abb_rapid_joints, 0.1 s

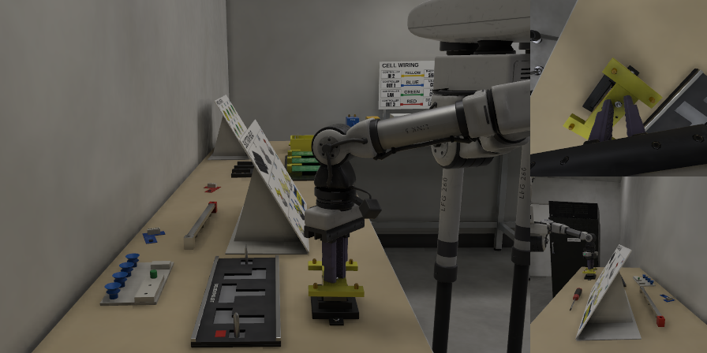R joints -78 109 93 130 78 76 -162, 599 84 73, 0 1 -100, 93 38 1, 18. Torso joints 632. Base. Camera 1064 829 436, -40 -89 -21, -91 42 -2
MoveAbsJ [-78.0,108.9,93.0,129.8,77.7,76.2,-162.1], vmax, fine, tool0;
g_MoveTo 17.5;
Set_torso [632.0];
Set_base [0.0,0.0,0.0];

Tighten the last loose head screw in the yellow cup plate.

MoveAbsJ [-77.9,109.0,93.0,129.8,77.6,76.3,-162.0], vmax, fine, tool0;
g_MoveTo 0.0;
Set_base [-0.2,-0.2,0.0];
